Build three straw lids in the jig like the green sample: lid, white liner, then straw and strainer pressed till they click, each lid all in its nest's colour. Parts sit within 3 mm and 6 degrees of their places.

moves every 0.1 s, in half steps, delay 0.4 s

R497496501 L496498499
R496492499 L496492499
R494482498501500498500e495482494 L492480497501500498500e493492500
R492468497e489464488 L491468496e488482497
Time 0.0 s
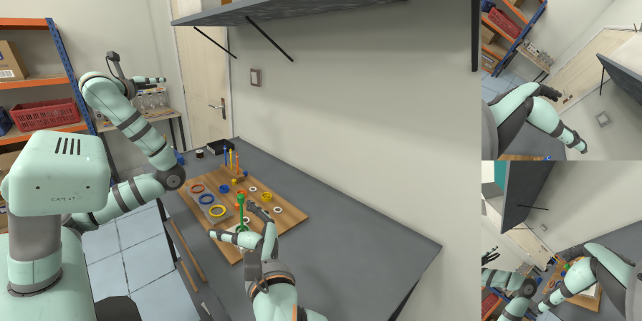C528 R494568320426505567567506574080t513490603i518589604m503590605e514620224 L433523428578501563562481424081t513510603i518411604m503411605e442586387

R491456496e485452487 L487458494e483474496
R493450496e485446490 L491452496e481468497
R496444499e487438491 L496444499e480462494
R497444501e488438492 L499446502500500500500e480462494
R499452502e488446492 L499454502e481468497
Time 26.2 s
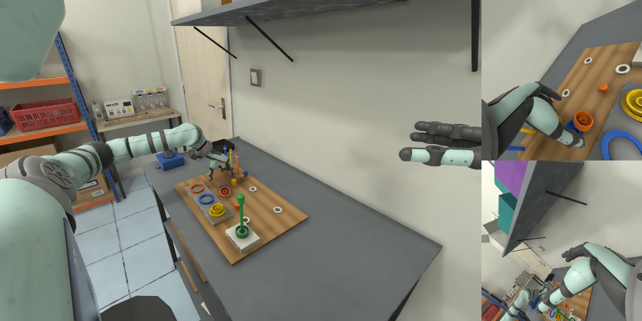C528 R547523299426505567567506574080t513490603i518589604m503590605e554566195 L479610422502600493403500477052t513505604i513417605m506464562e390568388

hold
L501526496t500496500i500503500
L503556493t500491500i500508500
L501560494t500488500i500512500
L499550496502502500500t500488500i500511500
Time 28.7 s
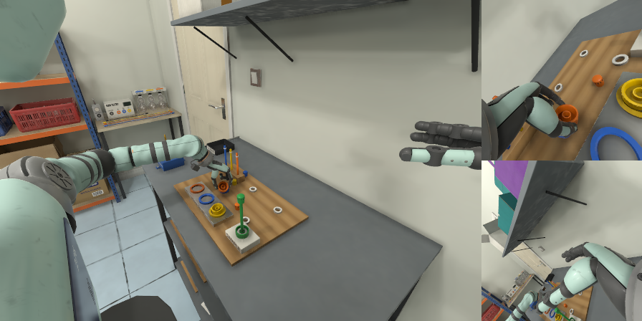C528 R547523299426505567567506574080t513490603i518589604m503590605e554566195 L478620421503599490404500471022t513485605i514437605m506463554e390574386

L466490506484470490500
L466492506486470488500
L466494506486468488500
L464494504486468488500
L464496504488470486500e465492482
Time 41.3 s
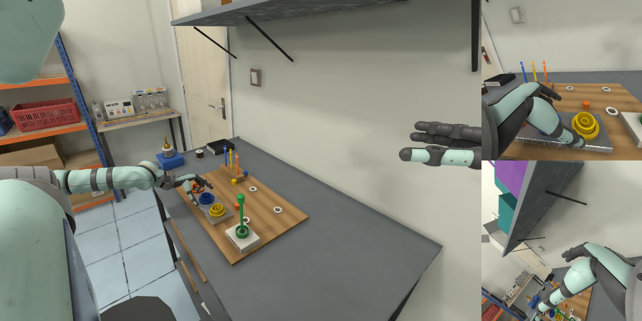C528 R547523299426505567567506574080t513490603i518589604m503590605e554566195 L464613397565573476454512412052t513505605i513417605m506463562e355577363

L540538485t500488500i500511500
L534534486t500489500i500510500
L524526488t500489500i500510500
L517516491t500490500i500511500
L507506495t500491500i500510500
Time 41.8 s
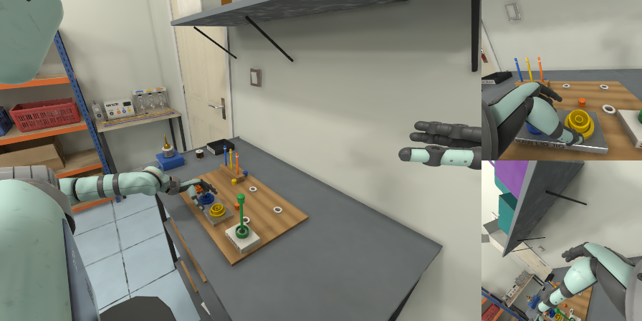C528 R546523299426505567567506574080t513490603i518589604m503590605e554566195 L469618396565572476454512412044t513499605i513422606m506463562e359583363

L502502498t500498500i500505500
Li500504499
Lt499494499i501510498m500500498
L500500498t499487497i502516496m500500497
Lt499486497
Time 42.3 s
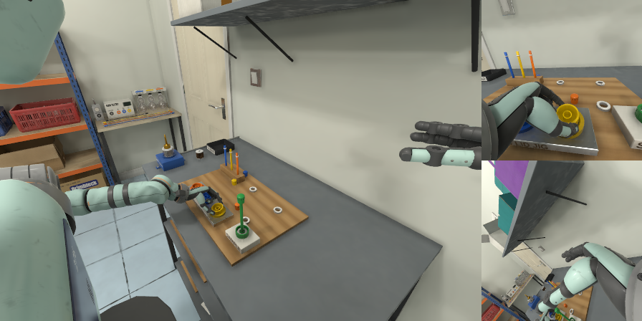C528 R546523299426505567567506574080t513490603i518589604m503590605e554566195 L474623394565572476454512412024t514486605i513436606m506463562e365592361

Lt499483496i502517496m500500497
Lt499484497
Lm500500497
L500494500499502504500
L500488500495502507500
L500486500491500510500t499486498i502515497m500500498
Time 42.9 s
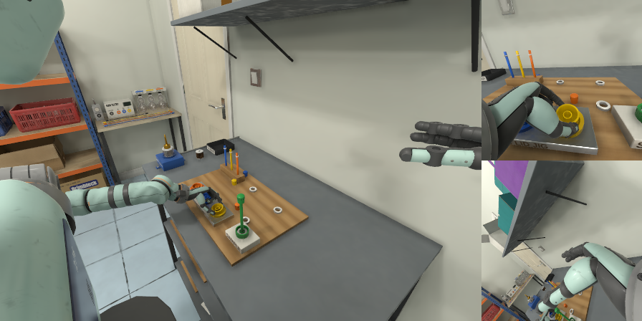C528 R547523299426505567567506574080t513490603i518589604m503590605e554566195 L474624394564573476454512412022t515486604i513438605m506463559e365592361

L498486500488500512500t499491499i501510499m500500498
L498490500491500510500t499493499i501508499
L498494498495500505500t500492499m500499499
hold
L500496498
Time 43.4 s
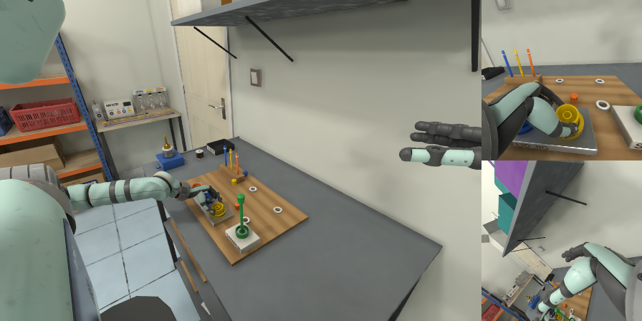C528 R547523299426505567567506574080t513490603i518589604m503590605e554566195 L475622394561575473453506412023t513486604i513438605m506463555e365589365

hold
hold
L500500500496500499500
L500502502491500497500
L498504500494500499500
L498506498
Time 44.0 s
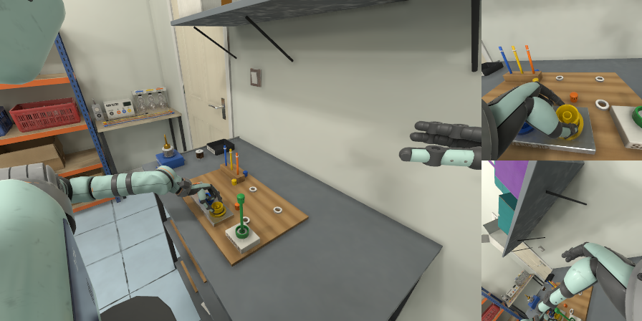C528 R547523299426505567567506574080t513490603i518589604m503590605e554566195 L474621394557576469453499412024t512487604i513438605m506462554e366586368

L498508498
L500506498t502492499
hold
hold
Li500507499
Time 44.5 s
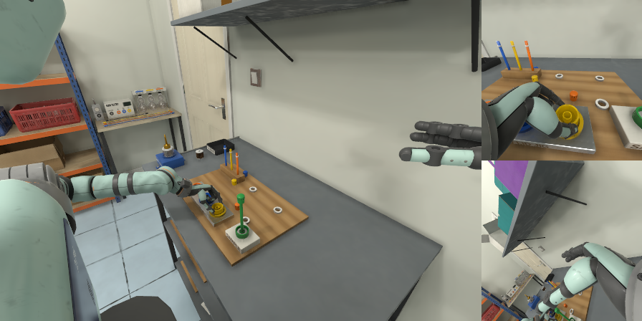C528 R547523299426505567567506574080t513490603i518589604m503590605e554566195 L475623394558574466453496412024t512487604i513438605m506462554e367585369

Lt500495500i500503500
Lt500504501i500494501m500501503
Lt500513501i500481500m500501506
Lt500518500i500477499m500501507
Lt499518498
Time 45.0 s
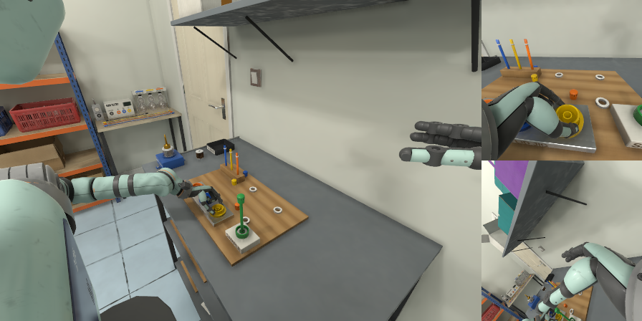C528 R547523299426505567567506574080t513490603i518589604m503590605e554566195 L475624394558574466453496412024t514487604i513438605m506462554e367586368

Lt499513498i500490498m500500504
Li500495498
Lt500503499i500497499
L498494498t500496501i500503501
L498478498t500491501i500508499
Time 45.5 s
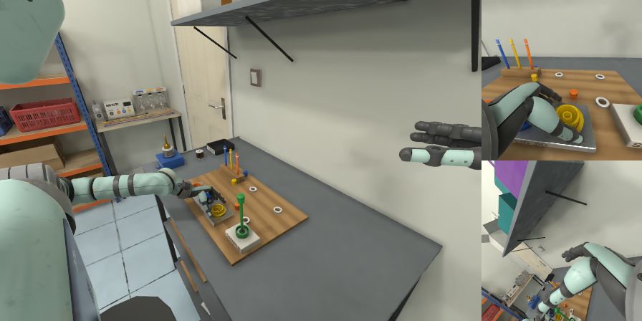C528 R547523299426505567567506574080t513490603i518589604m503590605e554566195 L475624394558574466453496412051t513504605i513416605m506464560e367586368

L502462498500502500500t500489496i500512494
L523464494503512504500t500488490i500511490
L547476488507522505500t500491497i500503501m500500499
L557490487507526507500t500501499i500498499
L556502485507526507500t500500496i500501496
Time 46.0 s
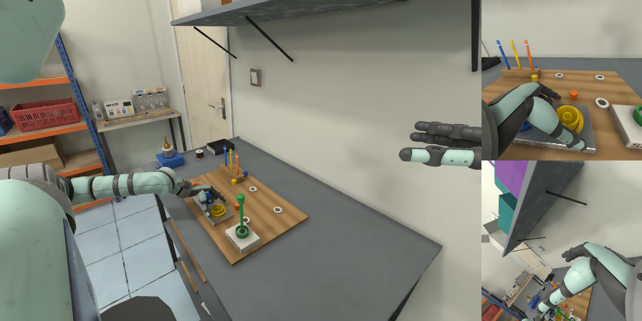C528 R547523299426505567567506574080t513490603i518589604m503590605e554566195 L475622394558574466453496412054t513506604i513416605m506464563e366585369

L554512485509528505500t500498498i500503498
L552520485509526505500t500500498i500499498m500500501
L540522487507522503500t500499500i500501499
L529520489507518503500t500495500i501507498m500500499
L517514493504512501500t500500499i500501500m499500500
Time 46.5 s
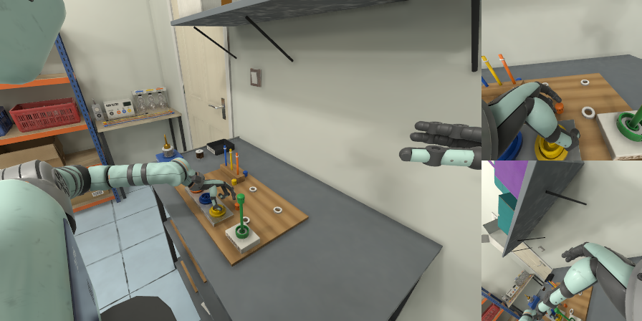C528 R547523300426505567567506574080t513490603i518589604m503590605e554566195 L486618391547579460437498422039t513496599i513426599m506464562e377582378

L510508496502508502500t500496499i500503500m500500499
L504504497t500502498i500496499m500500501
Lt500499500i500501499m500499500
Lt500495500i501506499m500500498
Lt500502499i500498499m499500500
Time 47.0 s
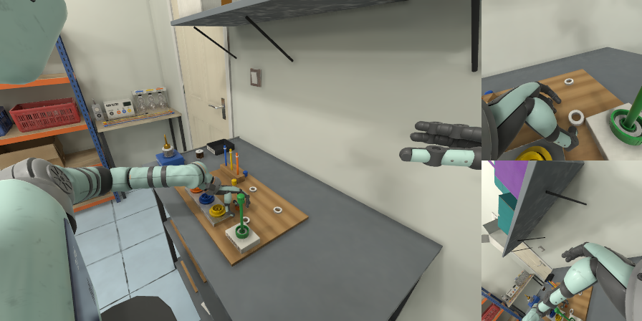C528 R547523299426505567567506574080t513490603i518589604m503590605e554566195 L496625388536583457424500435032t513492597i513431597m505464562e389585381

L500500498t500502497i500498497m500500501
L508520489t500498495i500502496
L515536477502500498500t501491495i501510496
L515534479t501489497i501510498
L510522486t500494499i500506499
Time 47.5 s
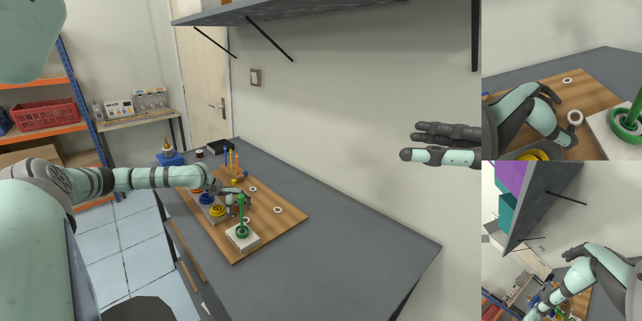C528 R547523299426505567567506574080t513490603i518589604m503590605e554566195 L497625388535583457423500437029t513490596i513432596m505463561e390585381

L503510491t500498500i500505500
L499502496i500504500
hold
Lt499502500i500502499m500500499
Lt500499500i501503499m500500497
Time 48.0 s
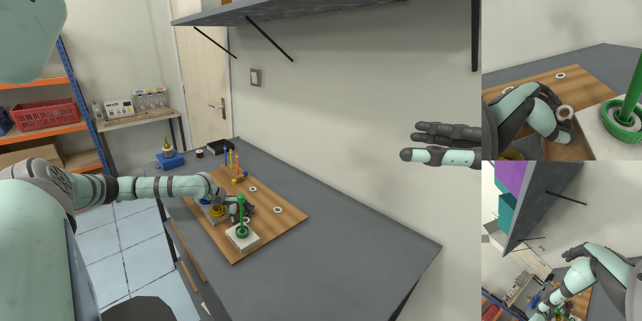C528 R547523299426505567567506574080t513490603i518589604m503590605e554566195 L500633384536583457422501437019t514483590i514439592m505463563e393592378

Li501504499
Lt500497500i501505499m500500497
L500500498500498500500t500497500i501505499m500500497
L500502498t500497500i501506499
Lm500500497
L500498498i500506498
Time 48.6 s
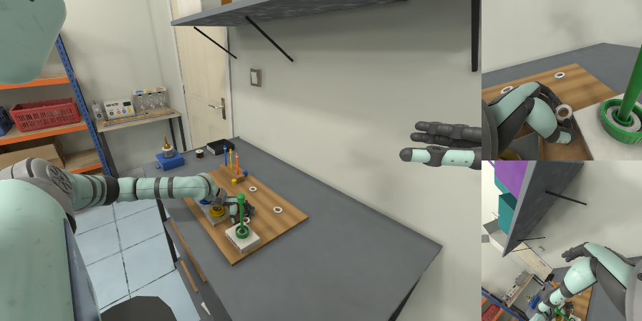C528 R547523299426505567567506574080t513490603i518589604m503590605e554566195 L500633384536583457422501437017t514482590i515443591m505463560e393592378

L500488498m500500498
L494472501500498500500m500500498
L465448510500486500500t500498499i501504499
L433436521500472498500t499499499i500503499
L412444531502464498500m500500501
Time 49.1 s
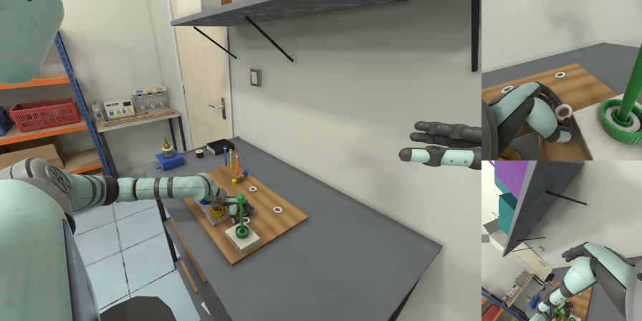C528 R547523299426505567567506574080t513490603i518589604m503590605e554566195 L500633384536583457423500436016t514481591i514443592m505463556e393592378

L406462534502464500500m500500502
L416480530500470500500t500498499i501504499
L431490526500476500500i501505498m500499500
L452496518500484500500t500497498m500500499
L469498511500490500500i501506498m500500498
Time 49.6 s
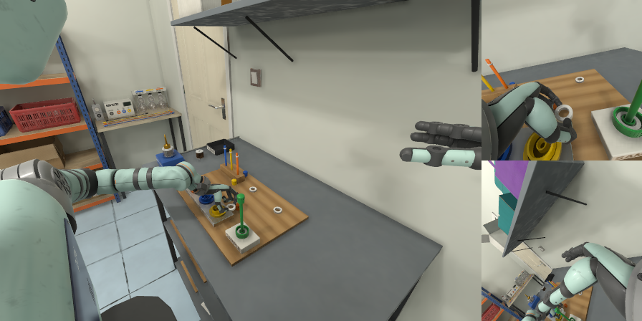C528 R546523299426505567567506574080t513490603i518589604m503590605e554566195 L486620390545583466438501421016t514481591i514443592m505463555e380585377

L485498505i501505498m500500498
L494496499500498500500t500500499i501504499m500500499
L498498498m500500501
L500498498i500504499m500500502
L502500498i500503499m500500502
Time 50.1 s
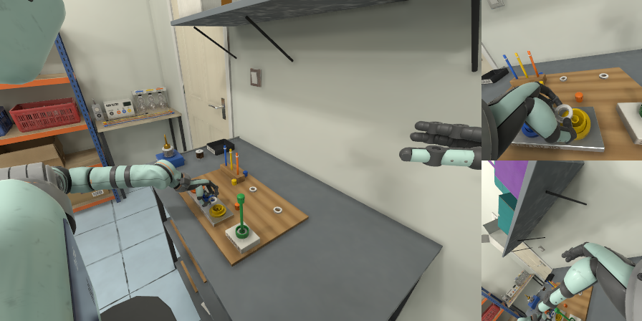C528 R547523299426505567567506574080t513490603i518589604m503590605e554566195 L472619396550583474453501412016t514481591i514443592m505463555e366579372

L513510492495500505500
L522520488489500508500
L521520491493500505500
L513518492
L505512493
